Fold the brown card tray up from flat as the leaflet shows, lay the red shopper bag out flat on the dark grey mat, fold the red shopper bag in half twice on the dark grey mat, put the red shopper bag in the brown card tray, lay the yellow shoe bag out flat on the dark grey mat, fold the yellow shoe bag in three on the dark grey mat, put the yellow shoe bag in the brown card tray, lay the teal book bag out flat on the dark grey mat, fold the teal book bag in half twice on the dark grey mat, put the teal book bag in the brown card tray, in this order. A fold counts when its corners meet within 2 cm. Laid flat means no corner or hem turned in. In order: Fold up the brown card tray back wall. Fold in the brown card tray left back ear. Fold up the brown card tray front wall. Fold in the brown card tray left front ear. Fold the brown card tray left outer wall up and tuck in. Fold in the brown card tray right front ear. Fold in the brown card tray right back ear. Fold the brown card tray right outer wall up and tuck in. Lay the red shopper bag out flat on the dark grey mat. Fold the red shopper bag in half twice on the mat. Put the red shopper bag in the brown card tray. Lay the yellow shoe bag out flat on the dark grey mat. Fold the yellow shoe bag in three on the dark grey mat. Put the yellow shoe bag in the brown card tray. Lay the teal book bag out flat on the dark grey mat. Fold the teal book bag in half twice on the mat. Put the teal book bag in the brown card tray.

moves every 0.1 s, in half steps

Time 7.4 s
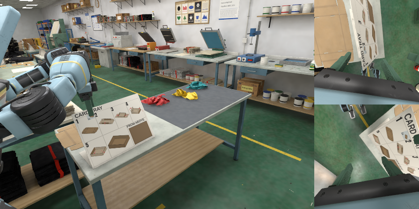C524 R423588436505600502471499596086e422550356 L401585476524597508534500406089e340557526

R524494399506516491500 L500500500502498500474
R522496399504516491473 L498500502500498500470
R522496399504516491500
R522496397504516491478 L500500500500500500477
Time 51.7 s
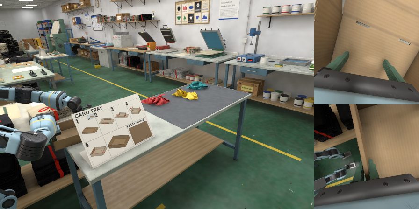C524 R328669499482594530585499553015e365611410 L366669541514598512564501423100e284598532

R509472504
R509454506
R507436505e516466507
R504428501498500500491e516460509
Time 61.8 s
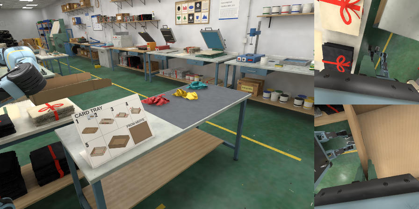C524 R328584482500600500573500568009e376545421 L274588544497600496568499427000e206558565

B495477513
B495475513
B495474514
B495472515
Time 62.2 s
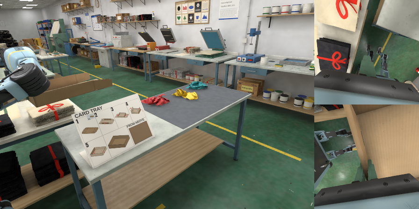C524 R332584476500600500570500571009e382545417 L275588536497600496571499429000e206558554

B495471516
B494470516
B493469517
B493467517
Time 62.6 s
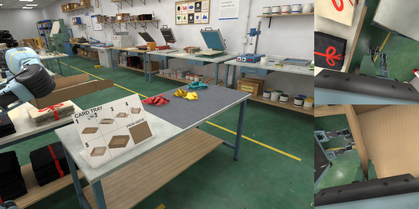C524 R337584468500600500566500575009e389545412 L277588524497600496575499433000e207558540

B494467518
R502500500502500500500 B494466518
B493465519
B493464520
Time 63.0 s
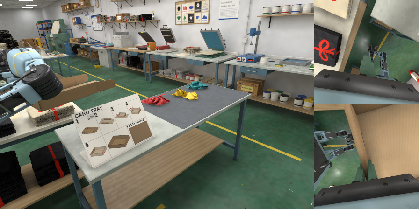C524 R343584460500600500562500578009e399545407 L280588513497600496578499438000e209558525

B493462520
B492462520
B492462520
B492461521
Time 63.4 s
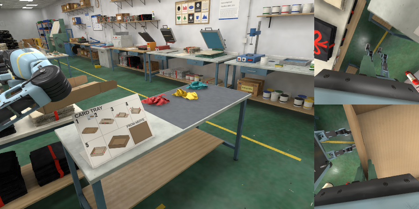C524 R351584451500600500557500582009e409545402 L284588500497600496582500443000e213558507

B493461521
B493460522
B492459522
B492460521
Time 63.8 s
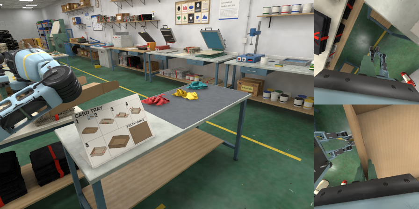C524 R359584442500600500552500586009e420545398 L289588487498600495586499448000e218558490

B492459522
B492460522
B492459522
B492460521
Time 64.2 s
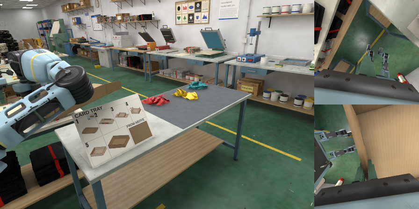C524 R368584434500600500546500589009e432545394 L295588474498600495589499454000e224558472

B492459522
B492460522
B492460522
B493460521
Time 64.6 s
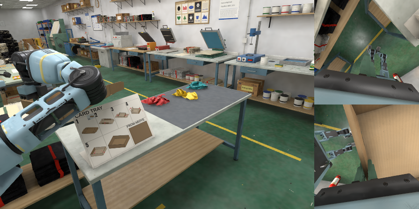C524 R377584427500600500540500592009e444545391 L302588462498600495592499460000e231558455

B493461521
B492461521
B492462521
B493463520
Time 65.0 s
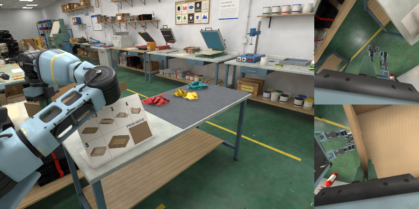C524 R387584420500600500534500594009e456545389 L310588450499600495594500466000e239558439

B493463519
B493463519
B493464519
B493466519
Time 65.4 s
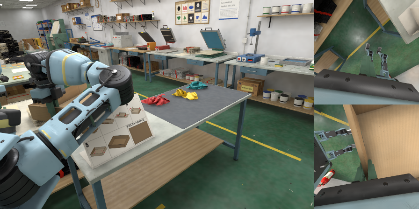C524 R396584415500600500528500596009e467545387 L317588440499600495596500472000e247558424

B493467518
B494468518
B494468517
B494469516
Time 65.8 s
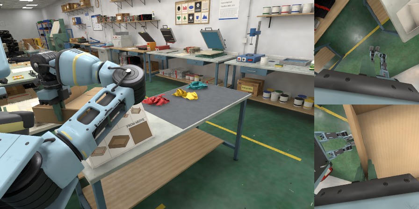C524 R404584410500600500523500597009e477545387 L324588432499600495597499477000e255558412

B494471515
B494472515
B495474515
B495475514
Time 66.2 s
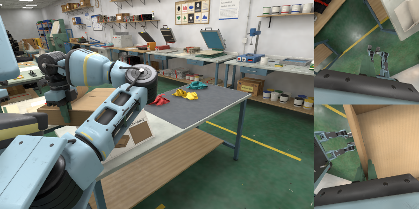C524 R411584407500600500519500598009e485545387 L330588425500600495598499481000e263558401

B495476513
B495477512
B496479511
B496481510
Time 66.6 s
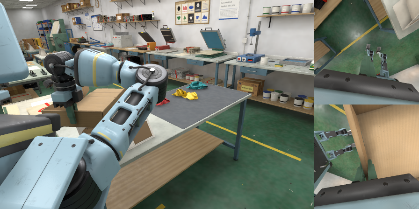C524 R418584404500600500514500599009e492545387 L337588418500600495599500486000e270558393

B496483509
B497484509
B497485508
B497487507
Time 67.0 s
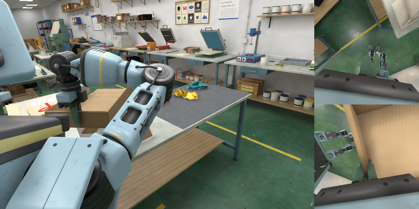C524 R423584402500600500512500599009e497545387 L341588415500600495599500488000e274558387

B498489506
B498491505
B498492504
B499494504
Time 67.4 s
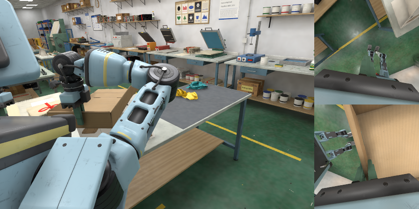C524 R425584401500600500510500599009e500545387 L343588412500600495599500490000e277558384

B499496503
B499497501
hold
B501499500
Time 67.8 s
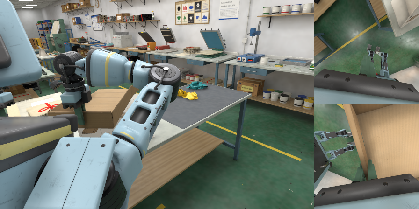C524 R426584401500600500510500600009e501545387 L344588412500600495600500490000e278558383

B501498501
B501496502
B502495502
B503494503
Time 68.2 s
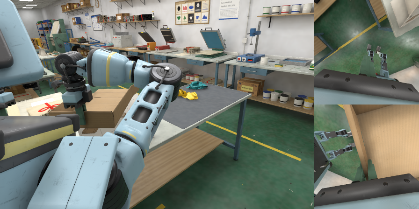C524 R427584401500600500509500600009e502545388 L345588412500600495600499491000e280558383

B503492504
B503490504
B503489504
B504488505
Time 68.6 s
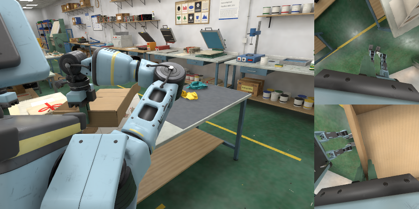C524 R430584403500600500508500600009e505545390 L348588412500600495600499492000e283558382

B505487506
B506486507
B506484507
B506483507
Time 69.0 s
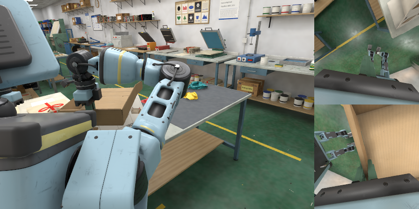C524 R435584405500600500506500600009e510545394 L353588413500600495600499494000e288558382

B506481508
B507480509
B508479509
B508478509
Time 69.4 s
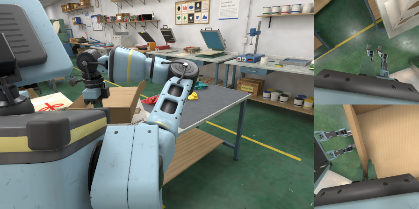C524 R441584408500600500503500600009e517545399 L359588414500600495600499496000e295558381

B508477510
B509475511
B509474511
B509473511
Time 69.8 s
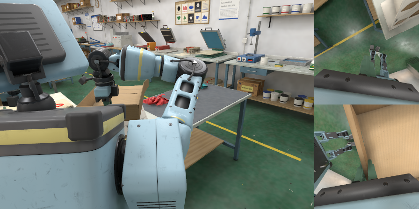C524 R448584412500600500500500600009e525545406 L366588415501600495600499499000e304558381

B510472512
B511471513
B511470513
B511469513
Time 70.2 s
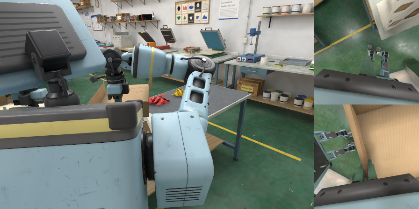C524 R459584418500600500496500600009e535545414 L376588417501600495600499504000e315558380

B512469514
B512468514
B512466515
B512466515
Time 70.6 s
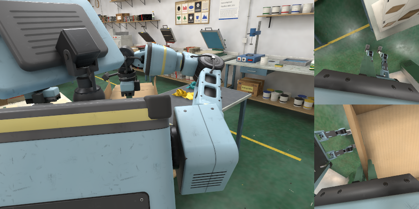C524 R469584424500600500492500600009e545545424 L386588420501600495600499508000e326558380

B513465515
B513464515
B513464515
B514463516
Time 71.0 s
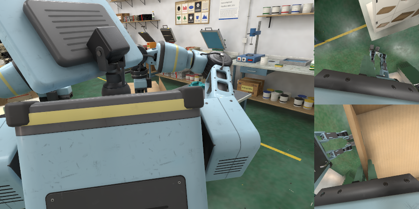C524 R480584432500600500487500599009e556545435 L397588424501600495599499513000e339558381

B514463516
B514462517
B514462517
B514462517
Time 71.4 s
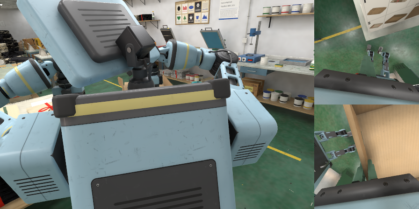C524 R490584440500600500482500598009e566545447 L409588428501600495598500518000e353558383

B514461517
B515460517
B515459517
B515460517
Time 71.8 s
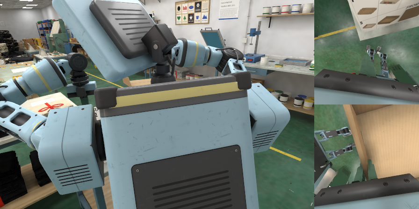C524 R502584450500600500477500597009e577545461 L420588433502600495597499523000e367558385

B515460518
B515460518
B515459518
B515459517
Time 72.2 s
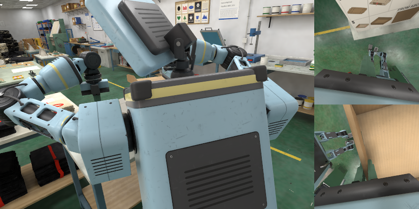C524 R512584460500600500472500596009e587545475 L432588439502600495596499528000e382558388

B515459517
B515459518
B514460518
B514461517
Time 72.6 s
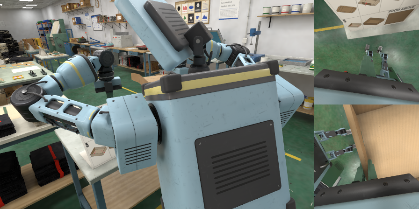C524 R523584471500600500467500594009e596545490 L444588446502600495594500533000e396558392

B515460517
B515460517
B514461517
B514461517
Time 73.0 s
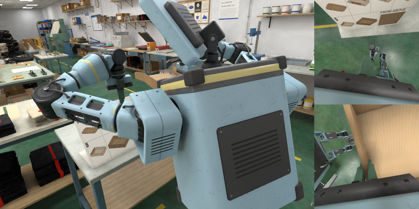C524 R532584482500600500462500592009e604545505 L455588453502600495592500538000e410558397

B514461517
B514462517
B514462517
B514463516
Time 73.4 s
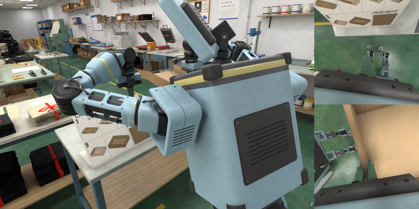C524 R540584493500600500457500590009e611545520 L465588460503600496590500543000e423558402

B514463516
B513464515
B513464515
B513466515
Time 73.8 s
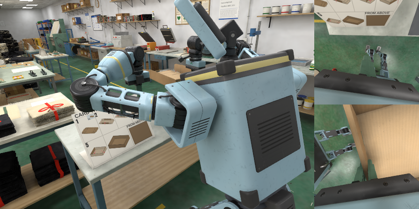C524 R548584504500600500453500588009e618545535 L474588468503600496588500547000e435558407

B512466515
B512467514
B512468514
B511469514
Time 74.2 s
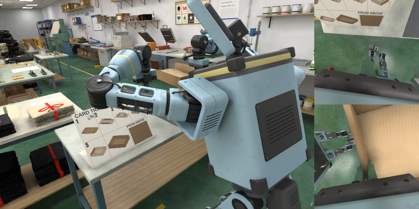C524 R554584515500600500449500586009e623545548 L482588475503600496586500551000e446558413

B511469513
B511471512
B510472512
B510472512
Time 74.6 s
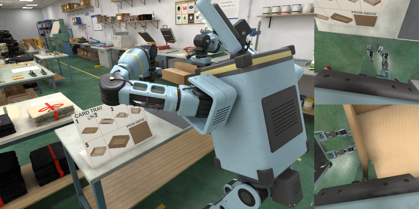C524 R559584523500600500446500584009e627545560 L488588481503600496584500554000e455558418

B510473512
B509475511
B509476511
B508477510
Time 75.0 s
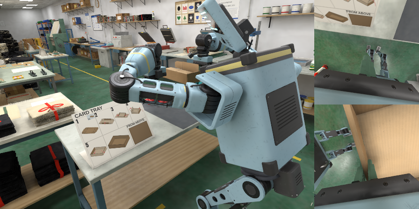C524 R564584533500600500443500582009e629545571 L494588487503600496582500557000e463558423

B508478509
B507479509
B507481509
B507482508
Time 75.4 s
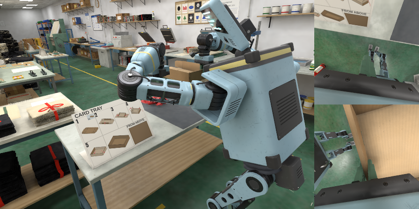C524 R567584540500600500440500580009e632545579 L499588492503600496580500560000e469558427

R498498498 B506483507
B505484506
B505486506
B505488506
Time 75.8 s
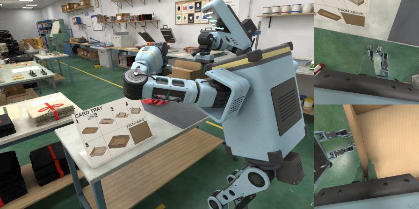C524 R569584545500600500439500579009e633545586 L503588496503600496579500561000e474558430

B504489505
B503490504
B503491504
B503493503
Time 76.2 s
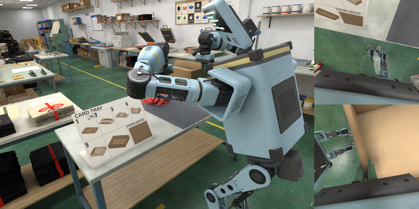C524 R570584548500600500438500578009e634545590 L504588498504600496578500562000e477558432

B502494502
B501495502
hold
B501499501
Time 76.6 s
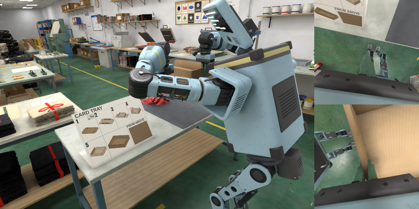C524 R571584550500600500437500578009e634545592 L506588500504600496578500563000e478558433

hold
hold
hold
hold
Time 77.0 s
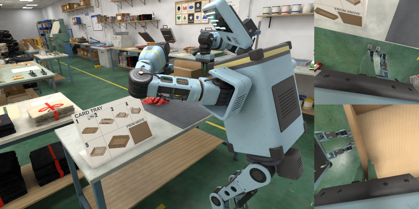C524 R571584550500600500437500578009e634545592 L505588500504600496578500563000e478558433

R491542516500510500500 L512518500
R483586534500522500500 L520536500502500502500
R478604543500526500500 L523544501
R478598541500526502500 L522540499502498502500
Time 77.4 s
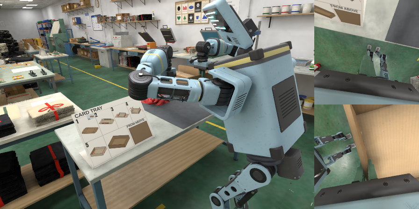C524 R568599556500600500448501585009e634553595 L509594500503600497578500563000e478560433

R479598537502526502500 L524540497503498504500
R480598539502526502500e497546507 L524540497
R476594542500530502500e497542505 L524542499502500502500
R473588546500536502500e492542502 L524542499
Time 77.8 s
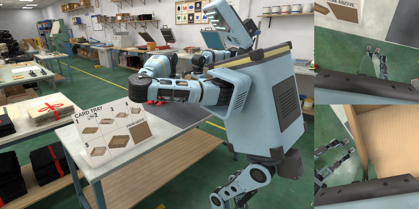C524 R563621564500600500467500594009e634564597 L514603500501600499577500564000e478563434

R471570545502540502500 L520536496502498500500
R472550543502542502500 L515530495504498497500
R473532538500542502500 L513526495504500497500
R473526536500542500500 L513524493
